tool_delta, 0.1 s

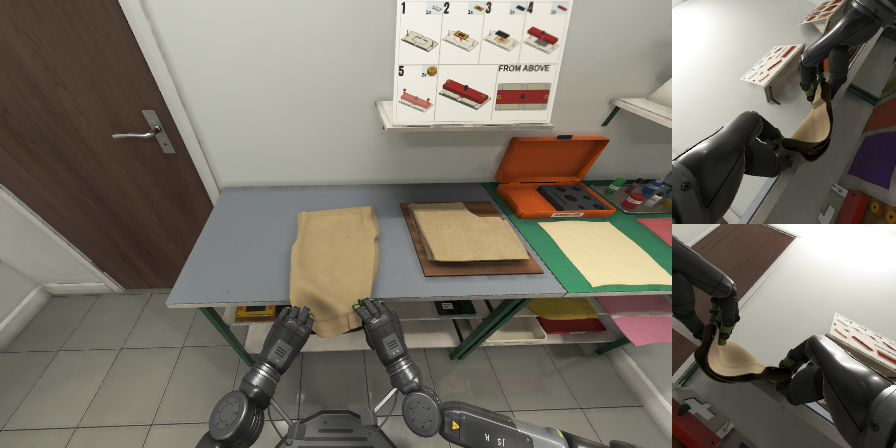R 56 568 273, -38 46 80, -20 -89 42, 2, tips 16 40 123, 21 56 125, 4 57 125, -12 51 122, -28 52 109. L -72 571 255, 16 58 80, -51 74 -44, 2, tips 15 -37 126, 21 -54 126, 4 -53 127, -13 -47 122, -28 -49 110. Base. Head 0 41. Camera 584, 0 70 71, 100 0 0

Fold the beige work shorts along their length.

R500500500500500500498t501515494i499489496m500496498r500500500l500500500 L497501499505505490498t502473490i499514495m501509496r500500500l500499500 B500500500 E501500
